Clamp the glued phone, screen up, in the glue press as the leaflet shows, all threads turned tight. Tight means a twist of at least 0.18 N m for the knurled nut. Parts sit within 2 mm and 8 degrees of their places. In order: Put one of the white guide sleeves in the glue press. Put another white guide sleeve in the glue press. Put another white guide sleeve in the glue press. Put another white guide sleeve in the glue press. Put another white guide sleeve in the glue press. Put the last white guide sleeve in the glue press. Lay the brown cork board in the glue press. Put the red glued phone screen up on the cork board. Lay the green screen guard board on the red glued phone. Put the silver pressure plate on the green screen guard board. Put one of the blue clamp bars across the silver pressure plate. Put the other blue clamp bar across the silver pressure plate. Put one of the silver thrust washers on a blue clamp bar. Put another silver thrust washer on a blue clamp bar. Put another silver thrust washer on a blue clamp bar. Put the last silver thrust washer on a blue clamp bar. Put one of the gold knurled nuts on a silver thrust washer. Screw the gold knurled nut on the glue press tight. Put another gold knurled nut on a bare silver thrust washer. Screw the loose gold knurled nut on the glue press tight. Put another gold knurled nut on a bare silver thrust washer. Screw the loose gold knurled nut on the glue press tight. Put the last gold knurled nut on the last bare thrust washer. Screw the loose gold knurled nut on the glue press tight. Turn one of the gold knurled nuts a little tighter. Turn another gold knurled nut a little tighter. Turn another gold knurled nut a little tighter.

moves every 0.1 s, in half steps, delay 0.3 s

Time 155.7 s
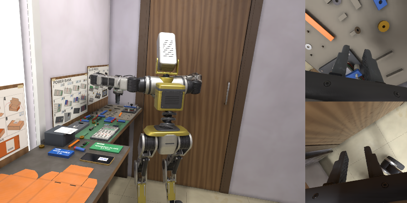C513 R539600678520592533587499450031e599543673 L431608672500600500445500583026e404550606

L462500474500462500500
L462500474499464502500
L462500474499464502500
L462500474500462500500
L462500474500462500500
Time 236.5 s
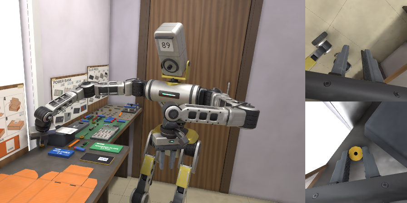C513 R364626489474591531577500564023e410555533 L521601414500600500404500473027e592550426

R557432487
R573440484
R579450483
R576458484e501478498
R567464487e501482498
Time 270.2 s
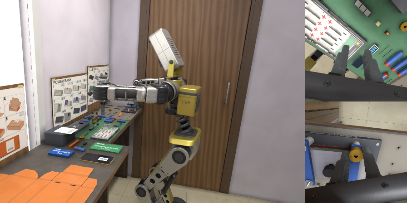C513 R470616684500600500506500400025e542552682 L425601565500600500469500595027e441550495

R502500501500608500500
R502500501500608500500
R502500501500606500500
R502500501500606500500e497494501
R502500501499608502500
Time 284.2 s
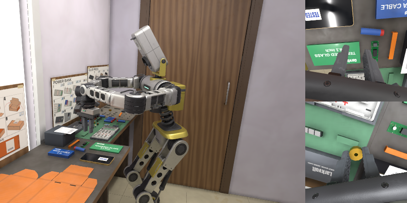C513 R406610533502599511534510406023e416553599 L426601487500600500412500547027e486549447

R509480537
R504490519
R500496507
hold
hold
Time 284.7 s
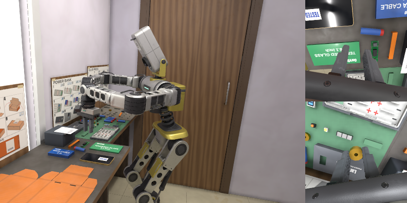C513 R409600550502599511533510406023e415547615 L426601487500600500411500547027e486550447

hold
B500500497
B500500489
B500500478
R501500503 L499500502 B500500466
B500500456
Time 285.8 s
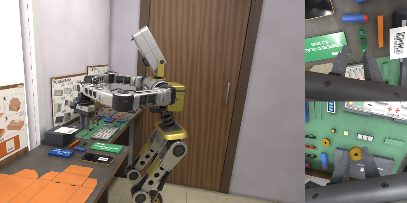C513 R408600566504599511520510403023e424547630 L417601501500600500419500558027e471550453

B500500420
B500500421
B500500422
B500500426
B500500432
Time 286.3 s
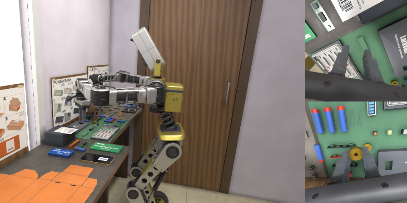C513 R413600597506599509493510401023e446547655 L403601532500600500438500578027e443550472

B500500439
B500500447
B500500457
B500500468
R499500497 B500500480
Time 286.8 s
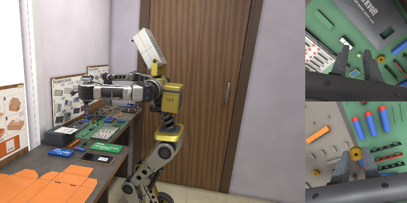C513 R426600625509599507467510406023e473547672 L399601565500600500460500592027e421550496

L499500497 B500500491
hold
R498498499
hold
hold
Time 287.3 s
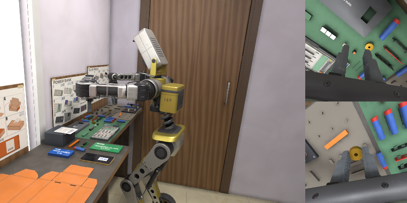C513 R433600634509599506457510410023e484547676 L400601577500600500470500596027e415550507

R500500500
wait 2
R503502509
R508504524499500502500
R515510549
R521514569498502503500
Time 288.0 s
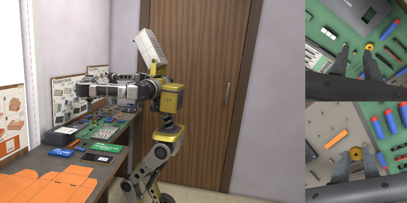C513 R433600634509599506458510410023e484547676 L400601577500600500470500595027e415550506

R527516585497502505500
R530516592497502505500
R530518595497502505500
R532520596498502503500
R531520598497502505500
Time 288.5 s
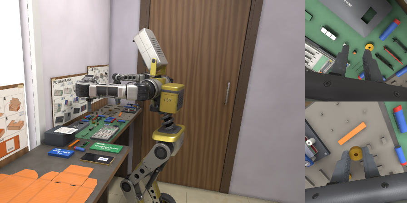C513 R438603651506600504456506410023e495549684 L400601577500600500470500595027e415550506

R529518597498502506500
R528516588499502504500
R525514577498502503500
R518512556
R511508534499500502500
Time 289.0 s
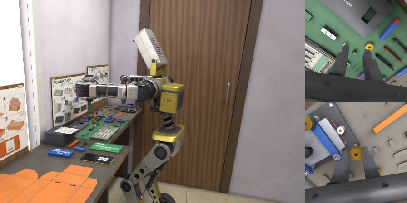C513 R446608676502600501455502411023e514552691 L400601577500600500470500595027e415550506

R504502515
hold
hold
hold
hold
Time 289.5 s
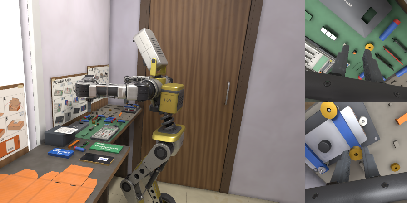C513 R450610687500600500454500411023e521553693 L400601577500600500470500595027e415550506

hold
R498500499
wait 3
R496502499
R492506502
R492508502
R493508503
R494508501
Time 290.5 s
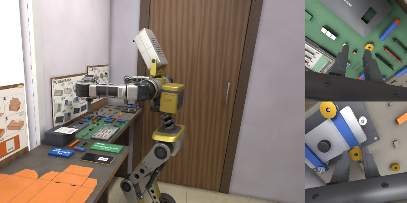C513 R449610687500600500454500411023e521553693 L400601577500600500470500595027e415550507

R497506501
R500506500
R500508500
R500512500
R500516500
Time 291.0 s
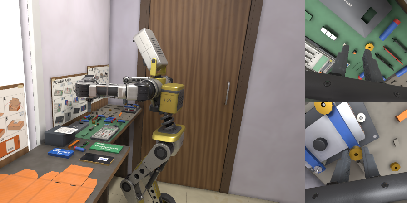C513 R447612687500600500454500411023e519553693 L400601577500600500470500595027e415550507

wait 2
R500506500
R503496499e502490501
R508490498
R512486496
R509490497
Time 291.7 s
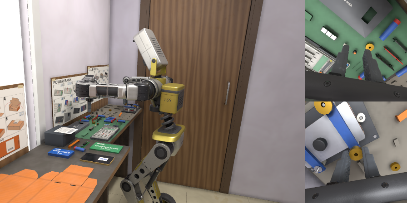C513 R447612687500600500454500411023e519553693 L400601577500600500470500595027e415550506

hold
hold
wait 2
R497504501
R493508503
R491510503
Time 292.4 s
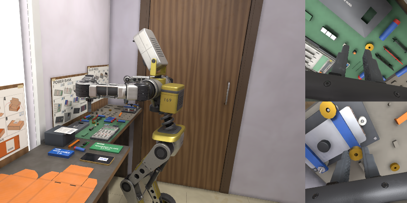C513 R449610687500600500454500411023e521552693 L400601577500600500470500595027e415550506

R492508502
R494508501
hold
R500506500
R500510500
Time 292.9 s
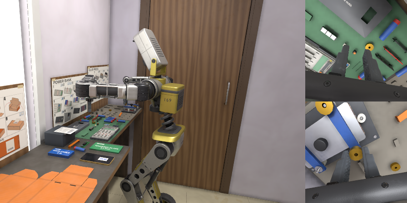C513 R448612687500600500454500411023e519552693 L400601577500600500470500595027e415550506

R500512500
R500516500
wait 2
R500512500
R500508500
R503504499
R503500499
R503502499
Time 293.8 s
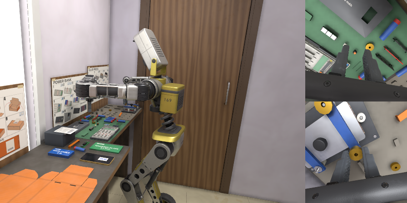C513 R447612687500600500454500411023e519553693 L400601577500600500470500595027e415550506

R501504498
R500506500
R500510500
R500512500
R500516500
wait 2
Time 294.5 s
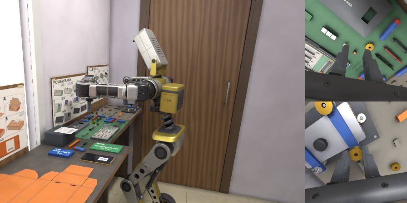C513 R448612687500600500454500411023e519553693 L400601577500600500470500595027e415550507

R500506500
R503498499
R508490498
R511486498
R508490498
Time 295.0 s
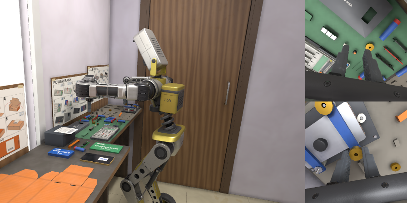C513 R448612687500600500454500411023e519553693 L400601577500600500470500595027e415550506

hold
hold
hold
R498494499
R499492497
R499492497
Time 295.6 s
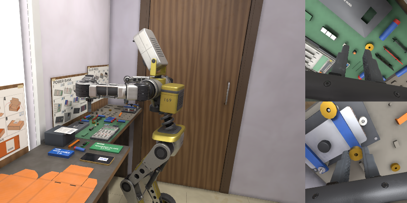C513 R450610687500600500454500411023e521552693 L400601577500600500470500595027e415550506

hold
hold
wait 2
R495504504
R491508506
R489510505
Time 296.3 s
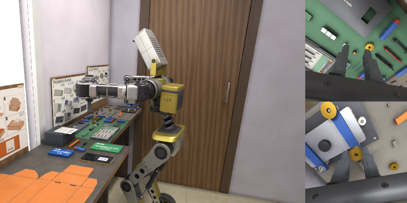C513 R449609687500600500454500411023e521552693 L400601577500600500470500595027e415550507

R489510505
R493508503
R499506502
R500506500
R500506500
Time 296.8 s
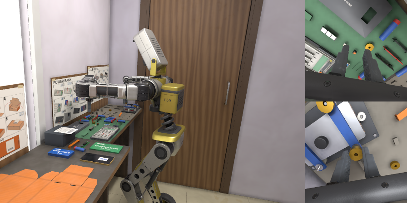C513 R447611688500600500454500411023e519552693 L400601577500600500470500595027e415550507

R500508500
R500508500
hold
hold
hold
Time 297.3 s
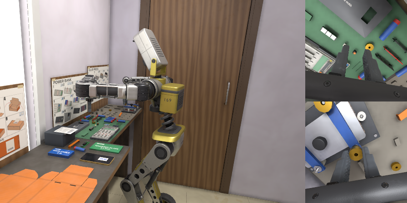C513 R447613688500600500454500411023e519553692 L400601577500600500470500595027e415550506

R500500500500456500500
R500502500500410500500
R500502500500390500500
R500500500502390501500
R500500500500390500500e504494501
R500502500500390500500
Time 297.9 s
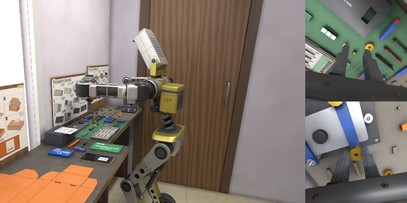C513 R447613688500600500484500401023e519553692 L400601577500600500470500595027e415550506

R500502500500390500500
R500502500500404500500
R500502500500476500500
R500502500500552500500
R500502500500596500500
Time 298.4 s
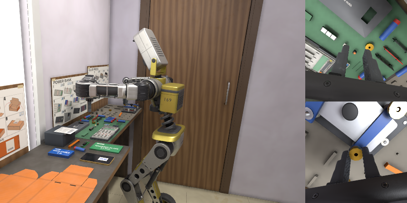C513 R447614688500600500575500433024e519553693 L400601577500600500470500595027e415550506

R500502500500606500500e500498500
R500502500500608500500
R500504500500608500500
R500502500500608500500
R500502500500606500500
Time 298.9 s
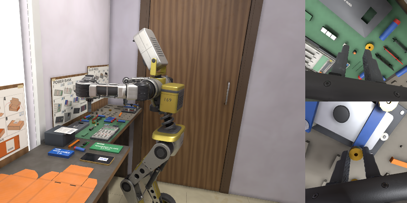C513 R447614688500600500544500410024e519553692 L400601577500600500470500595027e415550506

R500502500500606500500e497496501
R500502500499608502500
R500504500499608502500
R500504500500608500500
R500502500498606499500
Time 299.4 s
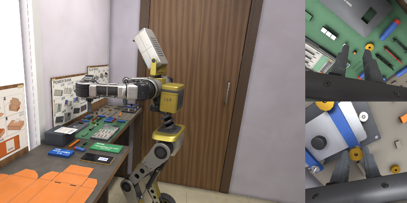C513 R447614688500600500450500413024e519553692 L400601577500600500470500595027e415550506

R500502500500606500500
R500502500500608500500
R500502500499608502500e504496501
R500502500499608502500
R500502500500606500500
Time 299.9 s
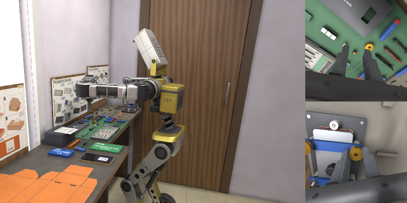C513 R447614688500600500400500493024e519554693 L400601577500600500470500595027e415550506

R500502500500606500500
R500502500500600500500
R500502500500564500500
R500502500500524500500
hold
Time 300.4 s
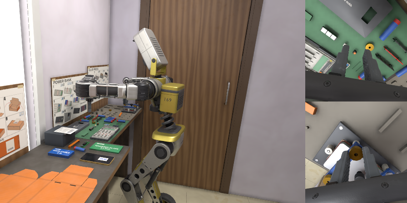C513 R447614688500600500439500579024e519554693 L400601577500600500470500595027e415550506

hold
R500502500500456500510
R500500500500408500508e497494501
R500500500500388500500
R500500500500386500500
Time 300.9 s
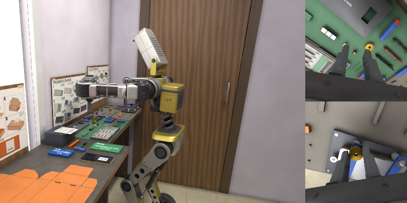C513 R447614688500600500464500593024e519554693 L400601577500600500470500595027e415550506

R500500500500386500500
R500500500500386500500
R498500499500386500500
R500500500500386500500e500494500
R499500502502386501500
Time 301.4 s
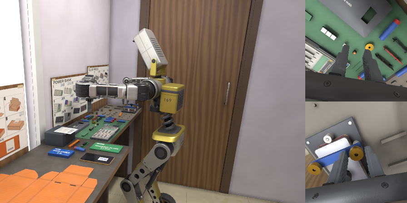C513 R447614688500600500403500526032e519554693 L400601577500600500470500595027e415550506

R499500502502388501500
R500500500500388500500
R500500500500386500500
R500500500500386500500
R500500500500386500500
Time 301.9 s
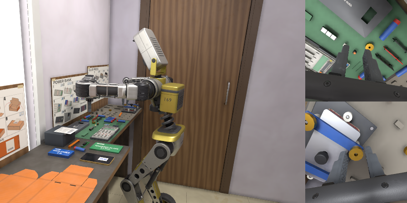C513 R447614688500600500429500430032e519553692 L400601577500600500470500595027e415550506

R500500500500386500500e497494501
R500500500502386501500
R500498500502388501500
R500498500500388500500
R500500500500386500500
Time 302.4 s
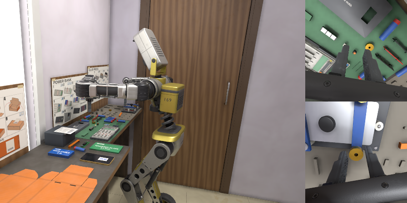C513 R447614688500600500524500403032e519553693 L400601577500600500470500595027e415550506

R500502500500386500500
R500502500501386498500e500494500
R500500500501386498500
R498498499500386500500
R500500500500388500500
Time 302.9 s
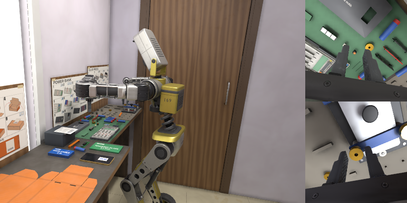C513 R447614688499600500596501471032e519554693 L400601577500600500470500595027e415550506

R500500500500388500500
R500500500500394500500
R500500500500432500500
R502500501500482500484
R500500500500542500500
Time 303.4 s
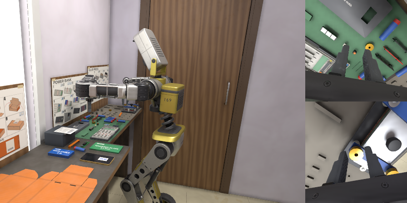C513 R447614688499600500574500568032e519553693 L400601577500600500470500595027e415550507

R500500500500588500500e500496500
R500500500500610500500
R500500500500614500500
R500500500500614500500
R500500500500614500500
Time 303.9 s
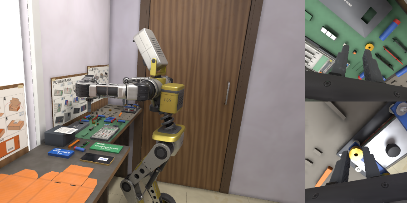C513 R447614688499600500575500566025e519553693 L400601577500600500470500595027e415550506

R500502500500612500500e500498500
R500502500499612502500
R500500500499614502500
R500500500500614500500
R500500500500614500500
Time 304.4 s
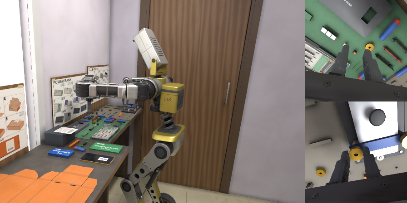C513 R447614688500600501595500470025e519553693 L400601577500600500470500595027e415550506

R500500500500614500500e497496501
R500502500500614500500
R500502500500614500500
R500500500499614502500
R500500500500614500500
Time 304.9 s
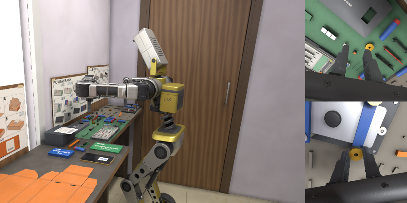C513 R447614688500600500522500402025e519553693 L400601577500600500470500595027e415550506

R500500500500614500500
R500500500499612502500e500498500
R500502500499612502500
R500502500500614500500
R500502500500614500500
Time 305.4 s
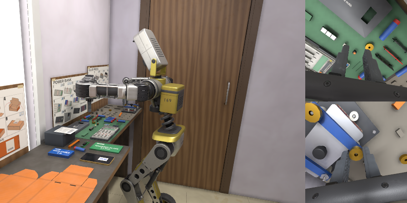C513 R447614688500600500427500432025e519554693 L400601577500600500470500595027e415550506

R500500500499614502500e502494501
R500500500499614502500
R500500500499614502500
R500500500500614500500
R500502500500606500500
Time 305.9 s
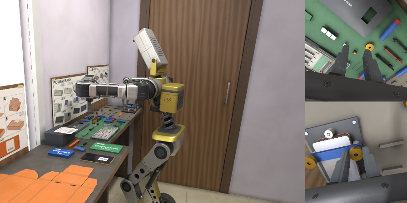C513 R447614688500600500404500528025e519554693 L400601577500600500470500595027e415550506

R500500500500568500500
hold
hold
hold
hold
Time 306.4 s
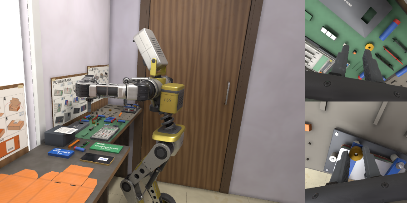C513 R447614688500600500463500593025e519554693 L400601577500600500470500595027e415550506

hold
hold
R502502501
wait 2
R502502501500454500510
R502502501500408500507
R500500500500388500500
R497498501500388500500
R498500499500386500500e497490501
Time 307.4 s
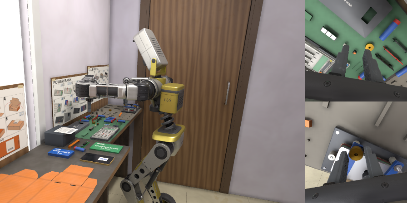C513 R447614688499600500444500583035e519554693 L400601577500600500470500595027e415550506

R500500500500386500500
R500498500502386501500
R500500500502388501500
R500500500500388500500
R500500500500386500500
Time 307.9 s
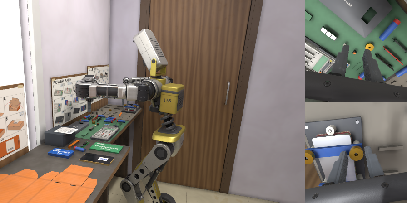C513 R447614688500600500400500495032e519553693 L400601577500600500470500595027e415550507

R500500500500386500500
R500500500500386500500
R500500500502386501500
R500500500502386501500e500496500
R500500500501388498500
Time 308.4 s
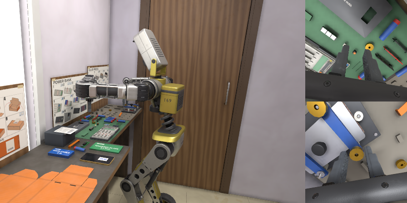C513 R447614688500600500453500412032e519554693 L400601577500600500470500595027e415550507

R500500500501388498500
R500502500500386500500
R500500500500386500500
R500500500500386500500e497494501
R500500500500386500500
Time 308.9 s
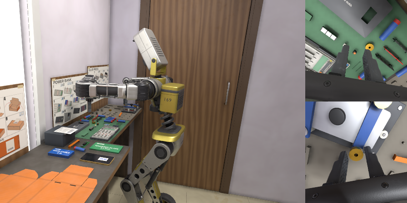C513 R447614688500600501552500415032e519553692 L400601577500600500470500595027e415550507

R500498500500388500500
R500500500500388500500
R500500500500386500500
R499500502500386500500
R500500500500386500500e500496500
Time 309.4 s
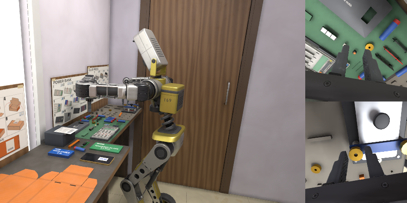C513 R447614688500600500600500502032e519553693 L400601577500600500470500595027e415550506

R500500500500394500500
R500500500500432500500
R500502500500482500484
R500500500500542500500
R502500501500588500500
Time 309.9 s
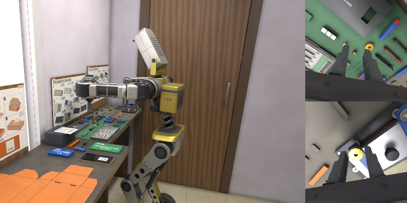C513 R447614688499600500554501584032e519553693 L400601577500600500470500595027e415550506

R502500501500610500500
R502500501500614500500e497494501
R500500500500614500490
R500500500500614500500
R500500500500614500500
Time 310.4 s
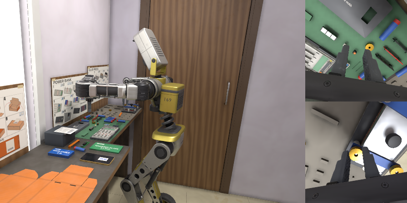C513 R447614688499600500591501541023e519553693 L400601577500600500470500595027e415550506

R502500501500614500500
R502500501500614500500
R500500500500614500500
R500500500499614502500
R500500500499612502500e500498500
